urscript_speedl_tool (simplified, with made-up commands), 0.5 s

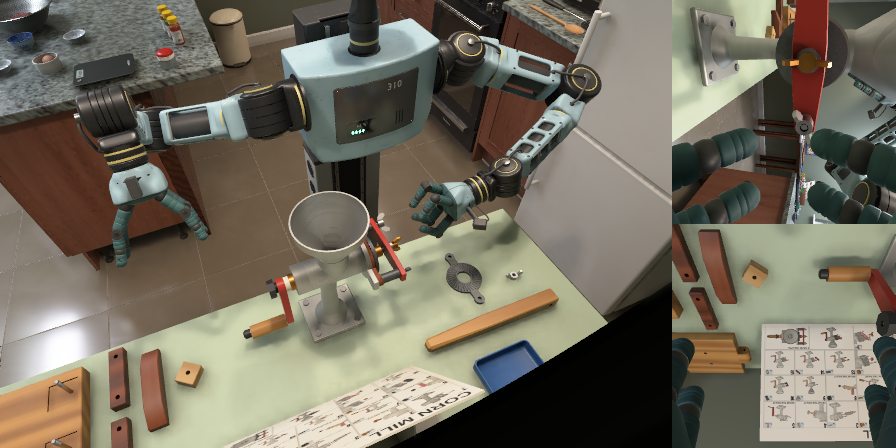R -321 540 439, 19 87 -46, 92 0 38, 112, tips 19 -66 131, 19 66 131, -19 66 131, -19 -66 131. L 125 670 583, -92 20 -34, -18 -98 -7, 27, tips 19 22 109, 19 -22 109, -19 -22 109, -19 22 109. Base. Camera 832, -4 76 65, 100 5 0

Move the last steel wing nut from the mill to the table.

right: speedl(in_tool([0.000, -0.001, 0.000, 0.00, 0.00, 0.00]), a=5)
right: rq_move(0)
right: set_thumb([0.000, 0.000, 0.000])
right: set_index([0.000, 0.000, 0.000])
right: set_middle([0.000, 0.000, 0.000])
right: set_ring([0.000, 0.000, 0.000])
left: speedl(in_tool([-0.009, 0.006, 0.024, -0.13, 0.00, 0.00]), a=5)
left: rq_move(193)
left: set_thumb([0.000, 0.000, 0.000])
left: set_index([0.000, 0.000, 0.000])
left: set_middle([0.000, 0.000, 0.000])
left: set_ring([0.000, 0.000, 0.000])
set_base([0.000, 0.000, 0.000])
